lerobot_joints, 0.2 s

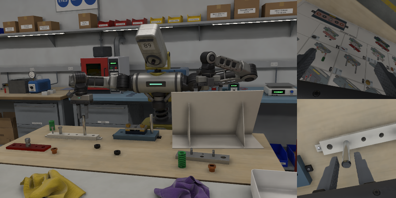R joints 111 80 -99 117 -81 99 39, 355 -354 126, 0 0 -100, -1 -100 0, 29. L joints 148 79 -116 132 -61 107 -107, 270 300 207, 0 0 -100, -33 95 0, 110. Torso joints 392. Base. Camera 1576 312 467, -95 -23 -19, -23 97 -4
{"right_j1.pos": 110.8, "right_j2.pos": 79.8, "right_j3.pos": -98.9, "right_j4.pos": 117.1, "right_j5.pos": -81.4, "right_j6.pos": 98.7, "right_j7.pos": 38.5, "right_grip.pos": 27, "left_j1.pos": 148.4, "left_j2.pos": 79.1, "left_j3.pos": -115.9, "left_j4.pos": 131.5, "left_j5.pos": -61.0, "left_j6.pos": 106.8, "left_j7.pos": -106.7, "left_grip.pos": 100, "t1.pos": 392.2, "forward.pos": 0.0, "left.pos": 0.0, "turn_left.pos": 0.0}

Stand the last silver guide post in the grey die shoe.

{"right_j1.pos": 108.9, "right_j2.pos": 80.3, "right_j3.pos": -99.8, "right_j4.pos": 117.8, "right_j5.pos": -83.1, "right_j6.pos": 96.5, "right_j7.pos": 38.4, "right_grip.pos": 27, "left_j1.pos": 148.4, "left_j2.pos": 79.1, "left_j3.pos": -115.9, "left_j4.pos": 131.5, "left_j5.pos": -61.0, "left_j6.pos": 106.7, "left_j7.pos": -106.7, "left_grip.pos": 100, "t1.pos": 392.2, "forward.pos": 0.0, "left.pos": -0.1, "turn_left.pos": 0.0}
